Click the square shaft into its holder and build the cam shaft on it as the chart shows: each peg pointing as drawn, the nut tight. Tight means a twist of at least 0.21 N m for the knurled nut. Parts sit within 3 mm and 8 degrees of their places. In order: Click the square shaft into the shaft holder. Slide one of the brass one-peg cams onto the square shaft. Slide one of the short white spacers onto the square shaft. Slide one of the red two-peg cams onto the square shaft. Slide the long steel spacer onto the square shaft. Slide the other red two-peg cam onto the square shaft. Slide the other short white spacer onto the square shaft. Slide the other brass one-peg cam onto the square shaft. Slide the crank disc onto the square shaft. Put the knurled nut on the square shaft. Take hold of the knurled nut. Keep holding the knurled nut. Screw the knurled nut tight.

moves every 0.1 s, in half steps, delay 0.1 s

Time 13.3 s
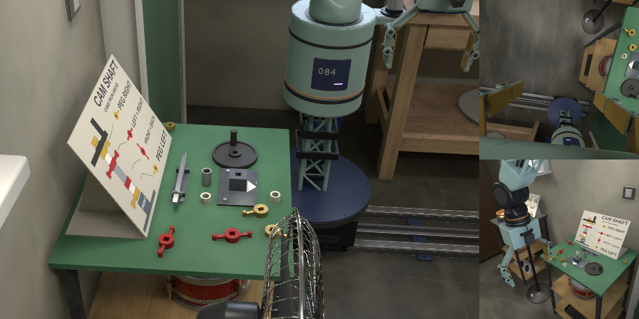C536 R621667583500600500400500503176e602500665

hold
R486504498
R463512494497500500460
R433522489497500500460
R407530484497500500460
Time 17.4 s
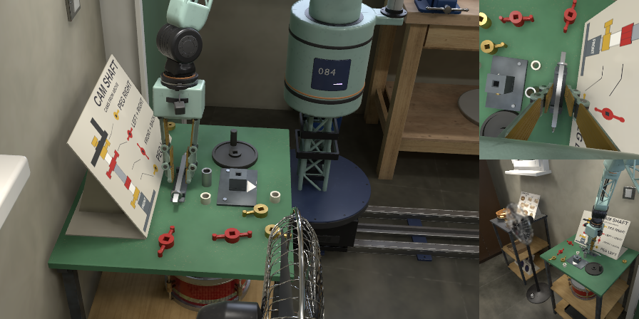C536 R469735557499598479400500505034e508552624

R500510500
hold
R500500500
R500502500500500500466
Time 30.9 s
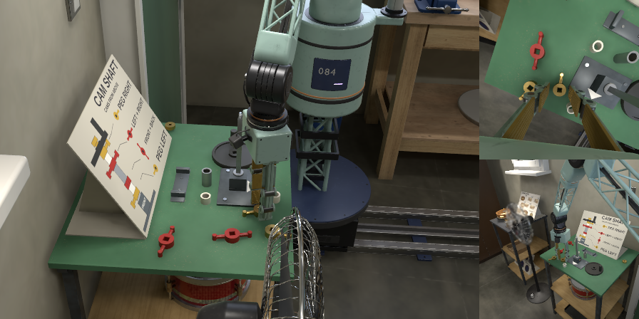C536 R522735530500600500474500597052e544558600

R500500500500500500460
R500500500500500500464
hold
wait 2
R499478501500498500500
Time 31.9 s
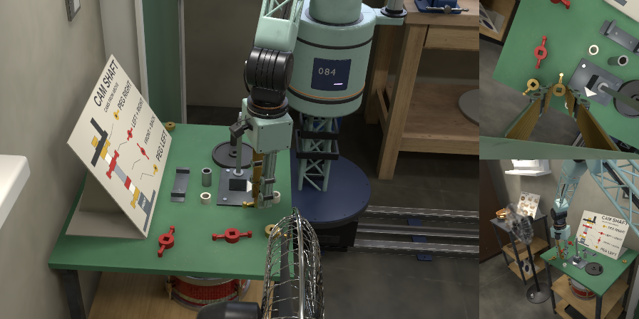C536 R521723531500600499464501593035e546548607

R487388521503446500500
R486384525503438500500
R485382526503434500500
R483382528503432500500
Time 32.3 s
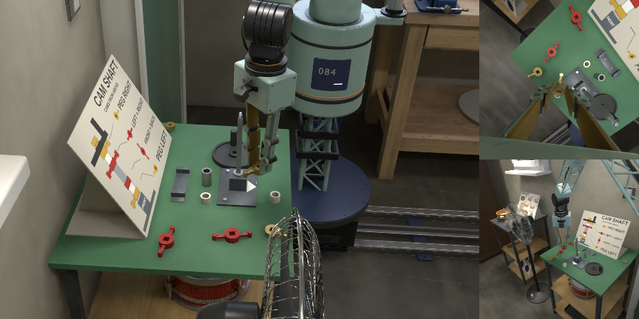C536 R518699535500600498429501570035e548533621

R482384529504432498500
R477396538503434500500
R470418549503440500500
R465454557503454500500
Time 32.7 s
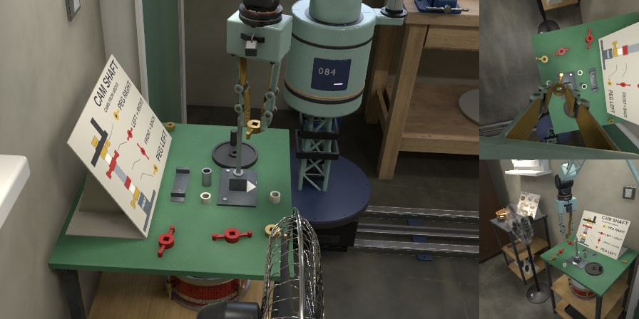C536 R513673545500600498402500522035e549521635

R465488557503468500500
R474512544504480501500
R485518526504488501500
R494518510
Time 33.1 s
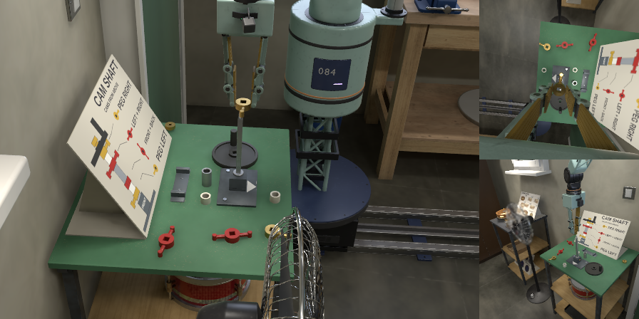C536 R508673554501600499400501505035e546518640

R497514503
hold
hold
hold
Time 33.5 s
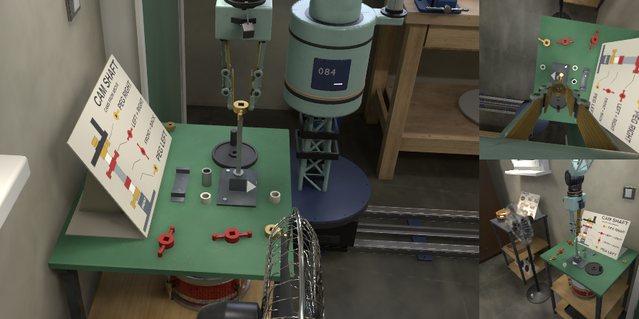C536 R507675554500600500400500504035e546519639

R500502500
R500508500
R500512500
R499512501
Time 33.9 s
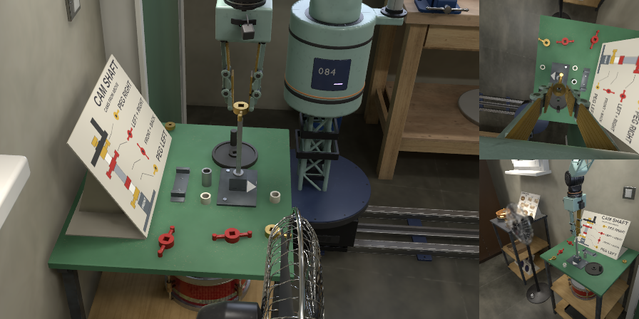C536 R507677554500600500400500504035e545519639

R499510501
R500510500
R500510500
R500510500
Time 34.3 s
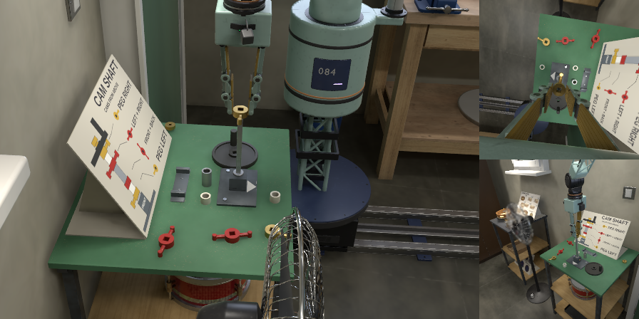C536 R507680554500600501400500504035e545520638

R500510500
R500510500
R500510500
R500510500
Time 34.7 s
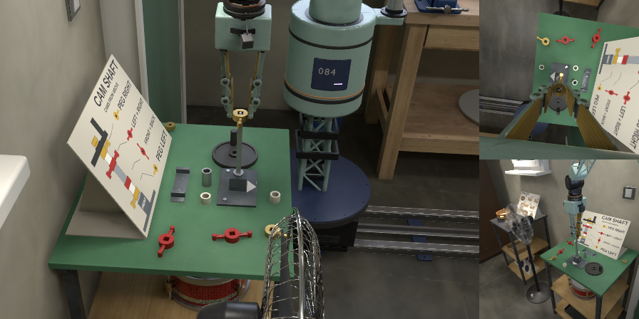C536 R507682554500600500400500504035e544521636

R500510500
R500512500
R500508500
R500504500
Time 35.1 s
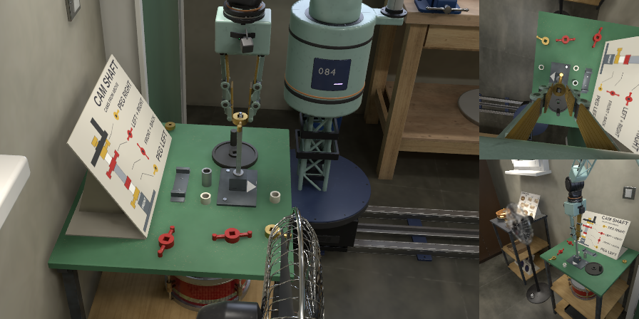C536 R507684554500600500400500504035e544522635

hold
hold
R500518500
R500538500
R500560500
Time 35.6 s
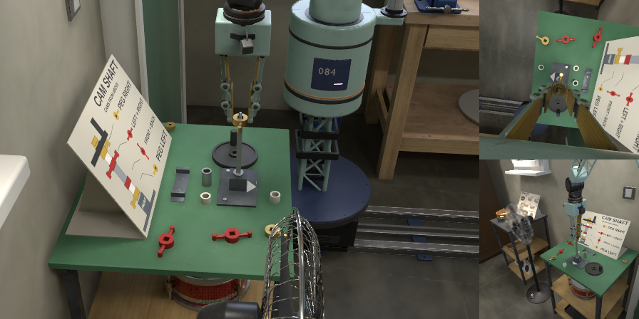C536 R507687554500600500400500504035e543524633

R500566500
R500572500
R500574500
R500574500
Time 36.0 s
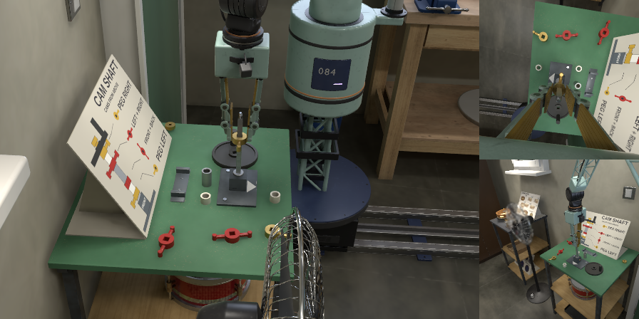C536 R507702554500600501400500504035e539532626

R500572500
R500562500
R500550500
R500534500
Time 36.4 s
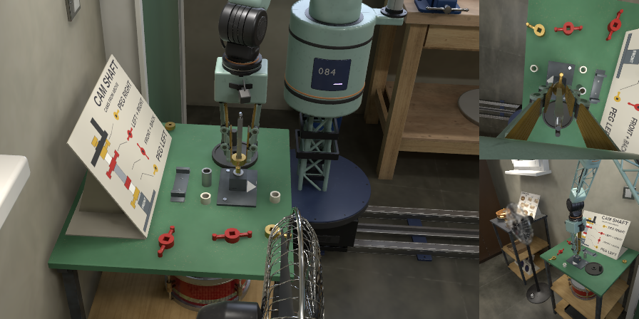C536 R507717554500600501400500504035e536539619

R500522500
R500514500
R500510500500500500517
hold
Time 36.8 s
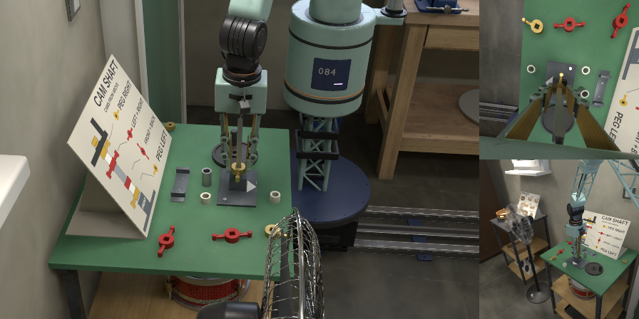C536 R507722554500600500400500504035e536542617

hold
hold
hold
hold
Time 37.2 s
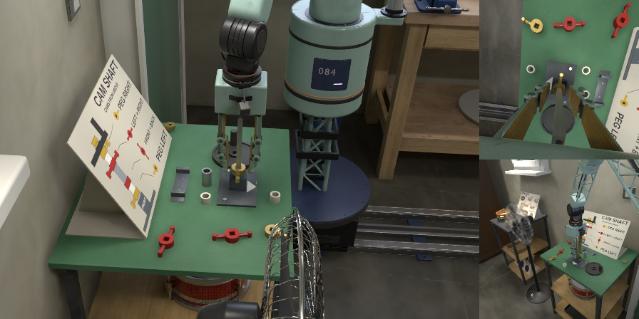C536 R507722554500600500400500504052e536542617

R499492477
R503482452500500500492
R518474428
R538472424
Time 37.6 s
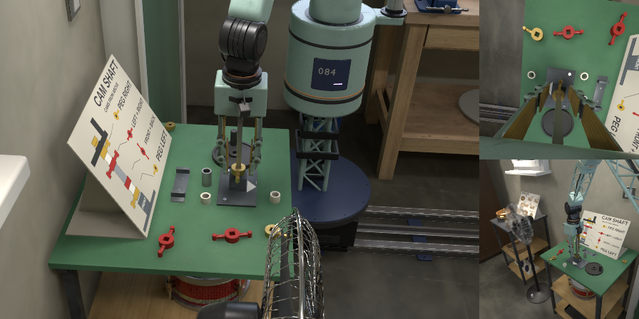C536 R509718545500600500400500504045e538543615

R568492456
R589520499
R582542519
R559550518
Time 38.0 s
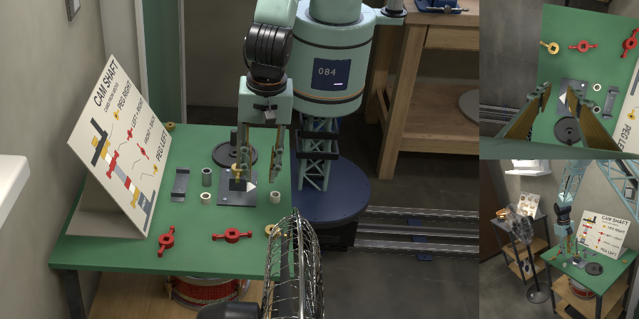C536 R525721541499600501400499504044e548544610

R536546511
R524536506
R513522503
R507514501
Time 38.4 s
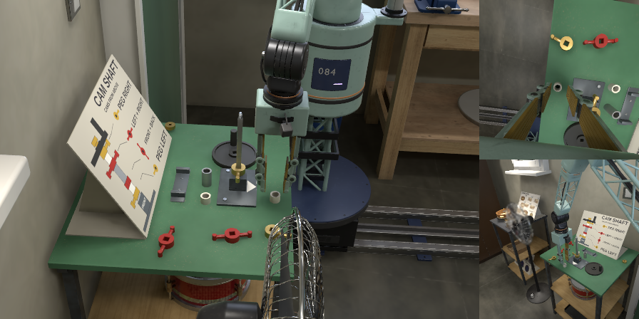C536 R531729543499600500400499504044e550547607

hold
R501502501
hold
hold
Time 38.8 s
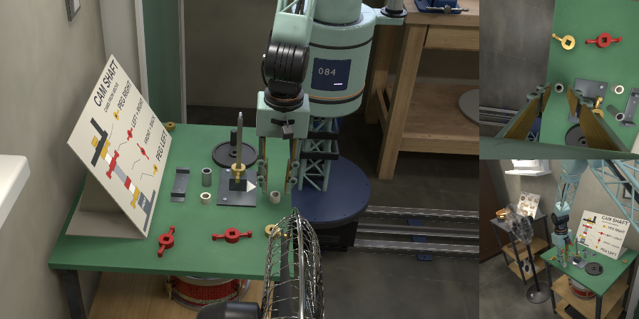C536 R531730543500600500400500504044e550547606

R500516500
R500532500
R500534500
R500522500
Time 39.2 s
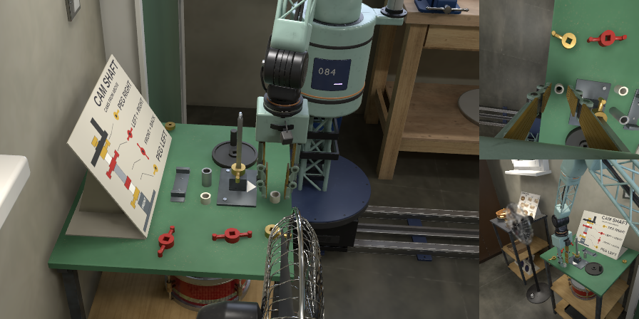C536 R531735543500600501400500504044e549551604

R500512500
R500510500
hold
hold
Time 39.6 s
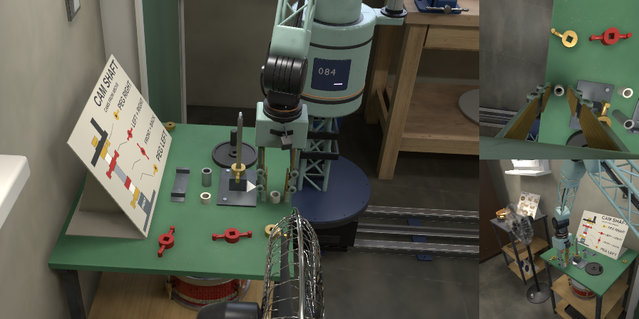C536 R531737543500600500400500504044e549552603

hold
R500500500500500500460
R500500500500500500460
R500500500500500500460
R500500500500500500470
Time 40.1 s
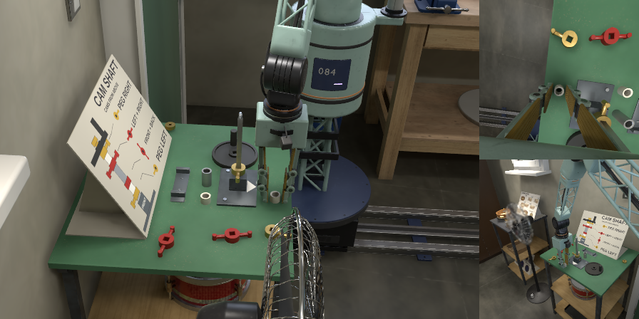C536 R531737543500600500400500504025e549552603

hold
hold
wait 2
R500476500
R497450500
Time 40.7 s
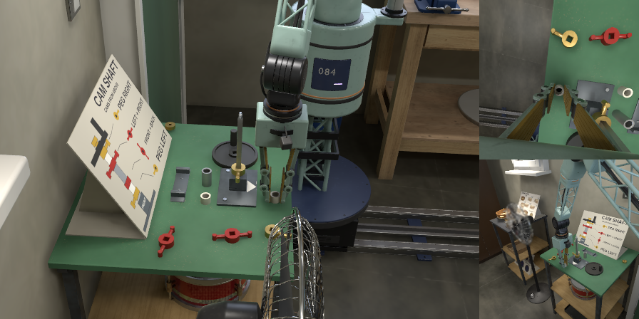C536 R531736543500600500400500504024e549551604

R495422503
R489408504
R485396508
R481390510
